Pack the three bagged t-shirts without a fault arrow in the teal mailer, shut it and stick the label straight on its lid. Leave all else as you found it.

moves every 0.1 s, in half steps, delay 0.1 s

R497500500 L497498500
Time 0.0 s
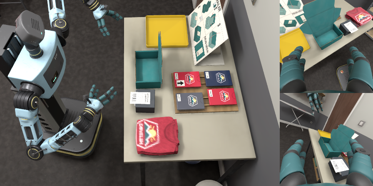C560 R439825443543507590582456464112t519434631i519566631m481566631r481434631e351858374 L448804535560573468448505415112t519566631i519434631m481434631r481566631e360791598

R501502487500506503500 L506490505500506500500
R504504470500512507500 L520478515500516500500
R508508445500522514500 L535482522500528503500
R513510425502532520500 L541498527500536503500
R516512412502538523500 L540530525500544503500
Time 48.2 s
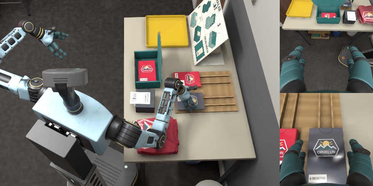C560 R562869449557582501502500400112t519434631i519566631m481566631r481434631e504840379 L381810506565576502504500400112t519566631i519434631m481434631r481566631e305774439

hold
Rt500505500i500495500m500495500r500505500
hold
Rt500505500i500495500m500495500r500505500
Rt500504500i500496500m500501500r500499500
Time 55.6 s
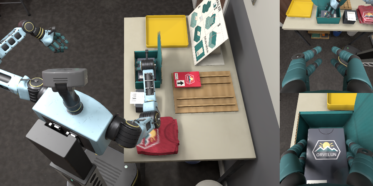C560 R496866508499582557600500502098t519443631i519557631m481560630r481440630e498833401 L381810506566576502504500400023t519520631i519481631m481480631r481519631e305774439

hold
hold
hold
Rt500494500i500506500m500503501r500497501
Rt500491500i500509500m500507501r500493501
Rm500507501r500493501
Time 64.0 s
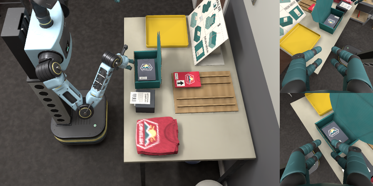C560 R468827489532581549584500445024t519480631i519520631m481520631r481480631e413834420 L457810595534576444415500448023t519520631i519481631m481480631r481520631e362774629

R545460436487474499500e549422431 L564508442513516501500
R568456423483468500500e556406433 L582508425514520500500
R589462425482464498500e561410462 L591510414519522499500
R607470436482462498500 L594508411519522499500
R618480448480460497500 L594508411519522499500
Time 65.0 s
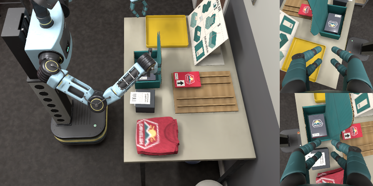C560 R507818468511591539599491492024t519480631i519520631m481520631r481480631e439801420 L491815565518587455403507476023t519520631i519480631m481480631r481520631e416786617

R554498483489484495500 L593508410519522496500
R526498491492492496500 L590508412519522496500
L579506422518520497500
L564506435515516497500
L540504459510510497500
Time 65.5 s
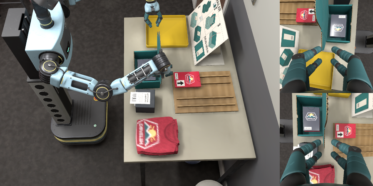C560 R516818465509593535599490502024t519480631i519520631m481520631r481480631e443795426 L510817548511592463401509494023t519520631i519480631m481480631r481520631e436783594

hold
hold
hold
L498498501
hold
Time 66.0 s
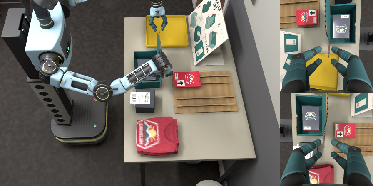C560 R516818465509593534599489502024t519480631i519520631m481520631r481480631e443795425 L514818544510594466401510497023t519520631i519480631m481480631r481520631e438782590

hold
R495528513500498500500 L496528491500502500500
R491556526500496500500 L493556483502504499500
R492576533 L491576477
R494572529 L494572477
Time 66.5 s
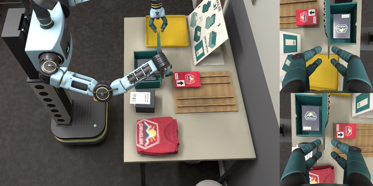C560 R516823467509594534599489504024t519480631i519520631m481520631r481480631e442799426 L514823542510594467401510499023t519520631i519480631m481480631r481520631e438785589

R494550519 L494550482
R495526511
R495508503
Rt500504500i500495500m500496500r500504500 Lt500496500i500505500m500505500r500495500
hold
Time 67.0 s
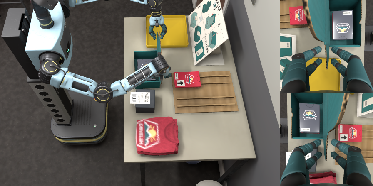C560 R515831471509593534599489504024t519480631i519520631m481520631r481480631e441802427 L514831540510594467401511499023t519520631i519480631m481480631r481520631e438788589

Ri500495500m500496500r500504500 L498500501t500495500i500505500m500505500r500495500
Rt500504500i500495500m500496500r500504500 Lt500495500i500505500m500505500r500495500
Rt500504500i500495500m500496500r500504500 Lt500496500i500505500m500505500r500495500
Ri500495500m500496500r500504500 Lt500495500i500505500m500505500r500495500
Rt500504500i500495500m500496500r500504500 Lt500495500i500505500m500505500r500495500
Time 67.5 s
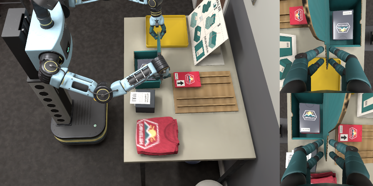C560 R515832471509593534599489504010t519486631i519512631m481514631r481486631e441802427 L514831540510594467401511499009t519513631i519488631m481488631r481512631e438788589

Rt500504500i500495500m500496500r500504500 Lt500495500i500505500m500505500r500494500
Rt500504500i500495500m500496500r500504500 Lt500495500i500505500m500505500r500494500
Rt500504500i500500499m500496500r500504500 Lt500495500i500501500m500505500r500500499
Rt500504500i500501499m500496500r500502500 Lt500497498i500507497m500506497r500493497
Rt500504500m500496500r500499500 Lt500492495i500516492m500515492r500484492
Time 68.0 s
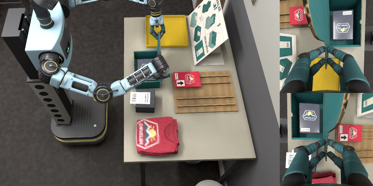C560 R515831471509593534599489504001t519492631i519509631m481508631r481490631e441802427 L514831540510594467401511499000t519507632i519491632m481493632r481509632e438788589

Rt500501499i500495498m500497498r500504498 Lt500487492i500524486m500522486r500475486
Rt500506496i500485494m500488494r500513494 Lt500486492i500524485m500522486r500475485
Rt500512493i500478489m500481489r500522489 Li500523486r500476486
Rt500514493i500477488m500479488r500524487 Lt500487493
Rr500522488
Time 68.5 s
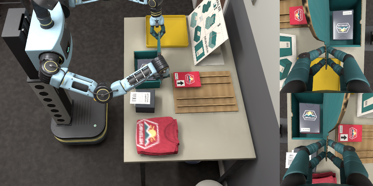C560 R516832471509593534599489504000t519493630i519507630m481506630r481492630e441802427 L514832540510594467401510499000t519506630i519493631m481494631r481507631e438788589

Rm500479488
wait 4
L497496502
hold
hold
R493498500500510500500 L494498502497492500500
R490498500501520502500 L490498500496480501500
R486498500504532502500 L484498499497468502500
R484498502505540504500e486516483 L482498498495460503500e487500526
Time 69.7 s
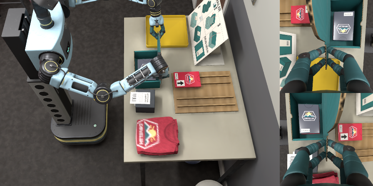C560 R515831471511593534599490495000t519494630i519507630m481506630r481493630e440804426 L513831540513593467401510490000t519507630i519493631m481494631r481507631e437789591

R481498501505544504500 L480498497495454503500
R481498504503546505500 L480498497495452503500
R481500504503548505500 L481498494495452503500
R482500506505550504500 L483498493495452503500
R483500507505550504500 L484498492495452503500
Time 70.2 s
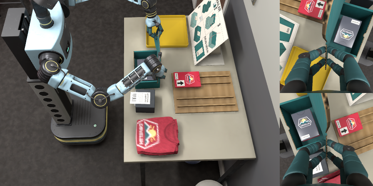C560 R512831471520593531592493462000t518493630i519506630m481506630r481493630e437808422 L510831539521593470410507458000t518507630i519494631m481493631r481506630e434789597

R483498507505548504500 L484498492495452503500
R484498509505548504500 L483498490495452503500
R484500509504548502500 L483498490495452503500i500522487m500523487r500479488
R484500512504548502500 L484498487496452501500
R484500512504548502500 L484500487496452501500
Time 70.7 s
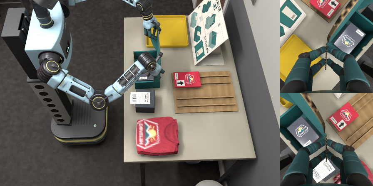C560 R509832473528593525574496433000t518493630i519506630m481506630r481493630e434812422 L507831538528593477429504430000t518507630i519494631m481493631r481506630e433789599

R482500513503550500500 L484500487496450498500e502498499
R482500513503548498500 L482500486496450498500e500496500
R482502513505548497500 L482500486495452496500e502494499
R480502514504548495500 L482500486495452493500e502500496
R480502514505548494500 L482502486495452493500
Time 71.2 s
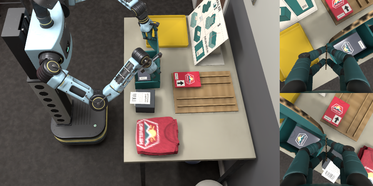C560 R506832475536592516547497412000t518493630i519506630m481506630r481493630e433816423 L504832535536592486458503409000t518507630i519494631m481493631r481506631e433789599

R482502516504548492500 L481502484496452491500
R480504514505548489500 L480504482494454487500
R479506515507546485500i500480488r500520489 L478504483494454485500
R473510514508544480500 L474508484493456480500
R470512514507540475500e476530497 L470512485493460476500
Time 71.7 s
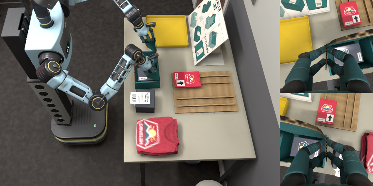C560 R502833478548588506514499401000t518493630i519506630m481506630r481493630e430821426 L501833533547588497490502401000t518507630i519494631m481493630r481506631e433791598

R465518510508532470500 L465518488494468467500
R460524506506524464500 L460524492494476460500
R456528504506514457500 L458528493496486456500e474556516
R455534502504508453500 L457534494496494453500e462582515
R457538501502502452500 L458538496500498451500e448606513
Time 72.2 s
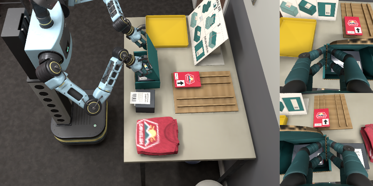C560 R495837479569572500497502400000t518493630i519506630m481506630r481493630e420829420 L494837531569573503507498400000t518507630i519494631m481493630r481506631e429799600

R458540500500500451500 L459542497501500450500e434616507
R463542499500498451500 L463544499501500450500e422618501
R466546500500496451500e413534474 L466546500501502450500e411612499
R468548500500496451500e400542490 L470548502503502449500e399608493
R471548501498496452500e393546505 L472550502504502450500e386606485
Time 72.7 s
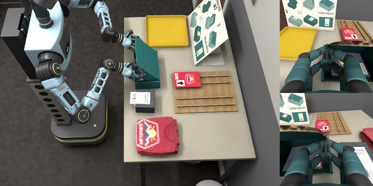C560 R489846478590544501499504400000t518493630i519506630m481506630r481493630e403836413 L487845530589545503505497400000t519507630i519494631m481493630r481506631e414822601

R476544500496496456500e403538512 L475546503505502455500e385596476
R478538501496498463500e421528517 L480540502506502464500e390580470
R486524500e448518513 L484528502505502477500e421552475
R491512501498498487500 L490516503
L494508502503500493500
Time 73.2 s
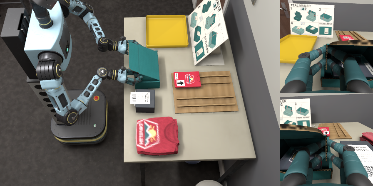C560 R485852478597523502501502400000t518493630i519506630m481506630r481493630e388842415 L484851531597524503503498400000t519507630i519494631m481493630r481506631e395836597

R500502500499500498500
R500500500
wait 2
Rt500507497i500489495m500489495r500510496 Lt500493497i500512494m500512494r500489495
Rt500501500i500501500m500499500r500499500 Lt500499500i500499500m500499500r500499500
Rt500498500i500502500m500502500r500498500 Lt500502500i500498500m500498500r500502500
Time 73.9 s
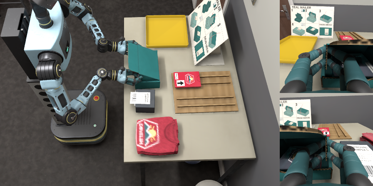C560 R485852478597522502501501400000t518493630i519507630m481507630r481492631e388842415 L484852531597522503504499400000t519508630i519494631m481493631r481507631e394837596

Rt500496500i500504500m500504500r500496500 Lt500504500i500496500m500496500r500504500
Rt500490500i500510500m500510500r500490500 Lt500510500i500489500m500491500r500512500
Rt500490500i500511500m500511500 Lt500511500i500489500m500489500
Ri500508500m500511499 Lt500507500i500492500m500492500
Rt500497500m500504500 Lm500496500
